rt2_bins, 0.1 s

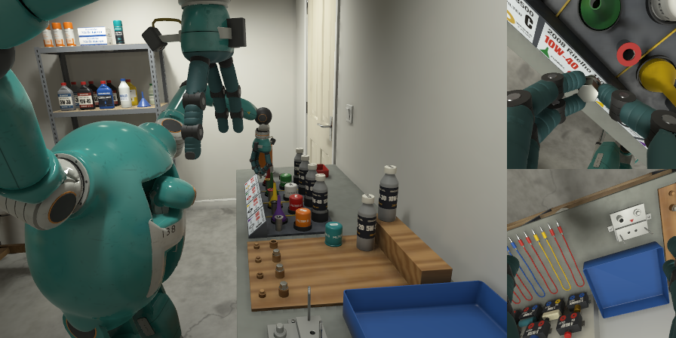R 388 -327 493, 0 0 -100, 0 100 0, 126, tips 0 -75 146, 12 74 147, -12 74 147. L 247 618 143, -9 5 -99, 84 -53 -10, 9, tips 0 13 145, 12 -13 147, -12 -12 146. Base. Camera 534 -736 572, -22 93 -29, 98 22 -4

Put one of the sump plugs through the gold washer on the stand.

0 128 128 128 128 128 128 0 128 128 128 128 128 128 128 128 128 128 146 128 127 128 133 255 128 128 128 128 128 128 128 128 128 128 128 128
